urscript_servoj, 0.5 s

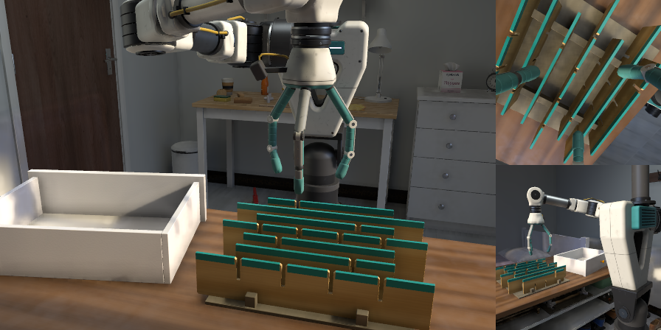R joints 103 18 -84 80 -85 99 64, 555 30 170, 0 0 -100, -100 3 0, 106, tips 0 -58 200, 52 30 200, -52 30 200. Torso joints 284. Camera 1285 118 409, -93 -24 -29, -25 97 0
servoj([1.7913, 0.3215, -1.4681, 1.3998, -1.4793, 1.7366, 1.1244])
rq_move(101)
set_thumb([0.000, -0.058, 0.200])
set_index([0.052, 0.030, 0.200])
set_middle([-0.052, 0.030, 0.200])
set_torso([0.284])

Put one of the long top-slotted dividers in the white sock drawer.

servoj([1.7342, 0.2682, -1.5007, 1.3634, -1.5274, 1.6729, 1.1328])
rq_move(163)
set_thumb([0.000, -0.035, 0.200])
set_index([0.032, 0.018, 0.200])
set_middle([-0.032, 0.018, 0.200])
